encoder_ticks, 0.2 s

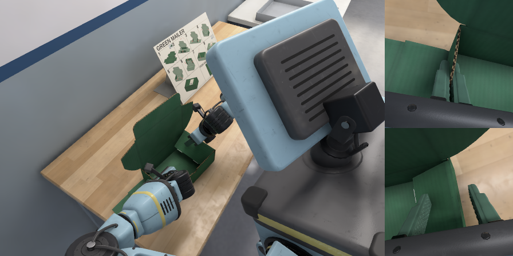R joints 117 29 -105 114 53 -75 94, 527 -90 73, 51 2 -86, 0 -100 -3, 56. L joints 114 34 -115 119 27 -74 106, 536 136 35, 72 1 -70, 1 -100 0, 2. Torso joints 414. Base. Camera 134 380 834, 42 -51 -75, -77 -64 0
3378,2381,858,3345,2653,1195,3113,56,3345,2432,734,3403,2353,1201,3253,2,414,0,0,2048

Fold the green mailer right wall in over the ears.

3354,2372,830,3340,2587,1191,3146,56,3337,2430,730,3399,2339,1205,3258,0,413,0,0,2048
